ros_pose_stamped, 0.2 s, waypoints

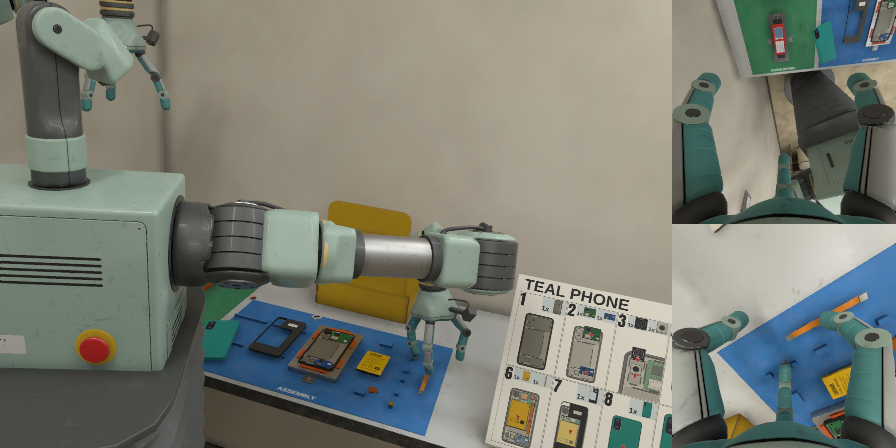R 337 -598 29, -16 -11 -98, -9 99 -10, 88, tips 0 -53 147, 45 26 147, -44 27 146. L 465 47 495, 0 0 -100, 0 -100 0, 142, tips 0 82 147, 71 -41 147, -71 -41 147. Base. Camera -669 -278 666, 94 -9 -33, -7 -100 7
right_pose: {position: {x: 0.3369, y: -0.5975, z: 0.0288}, orientation: {x: 0.043, y: -0.994, z: 0.053, w: 0.083}}
right_gripper: {position: 0.0880}
right_thumb: {thumb_x: 0.0000, thumb_y: -0.0525, thumb_z: 0.1469}
right_index: {index_x: 0.0451, index_y: 0.0263, index_z: 0.1467}
right_middle: {middle_x: -0.0436, middle_y: 0.0270, middle_z: 0.1460}
left_pose: {position: {x: 0.4652, y: 0.0467, z: 0.4946}, orientation: {x: -1.000, y: 0.000, z: 0.001, w: 0.001}}
left_gripper: {position: 0.1421}
left_thumb: {thumb_x: 0.0000, thumb_y: 0.0820, thumb_z: 0.1466}
left_index: {index_x: 0.0711, index_y: -0.0410, index_z: 0.1465}
left_middle: {middle_x: -0.0711, middle_y: -0.0410, middle_z: 0.1465}
base: {forward: 0.0000, left: 0.0000, turn_left: 0.000}

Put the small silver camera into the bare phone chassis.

right_pose: {position: {x: 0.3381, y: -0.6064, z: 0.0261}, orientation: {x: 0.043, y: -0.994, z: 0.055, w: 0.088}}
right_gripper: {position: 0.0884}
right_thumb: {thumb_x: 0.0000, thumb_y: -0.0523, thumb_z: 0.1469}
right_index: {index_x: 0.0456, index_y: 0.0267, index_z: 0.1466}
right_middle: {middle_x: -0.0453, middle_y: 0.0254, middle_z: 0.1469}
left_pose: {position: {x: 0.4657, y: 0.0460, z: 0.4944}, orientation: {x: -1.000, y: 0.000, z: 0.001, w: 0.001}}
